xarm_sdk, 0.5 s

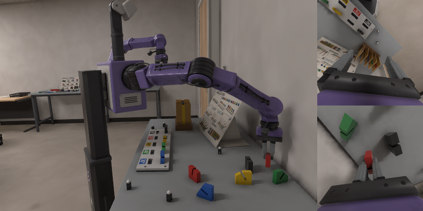R 505 -569 63, 0 0 -100, -63 78 -1, 18. L 387 175 407, 0 0 -100, 0 100 0, 94. Base. Camera -276 -1160 472, 42 89 -19, 90 -43 -5
right.set_servo_cartesian([504.6, -568.9, 63.2, -179.7, 0.0, -140.9])
right.set_gripper_position(160)
left.set_servo_cartesian([387.1, 174.6, 407.4, 180.0, 0.0, -179.9])
left.set_gripper_position(850)
base.move(0.0, 0.0, 0.0)

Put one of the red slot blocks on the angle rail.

right.set_servo_cartesian([471.4, -473.7, 125.0, -179.9, 0.1, -111.9])
right.set_gripper_position(0)
left.set_servo_cartesian([386.2, 175.6, 407.5, 180.0, 0.1, -179.9])
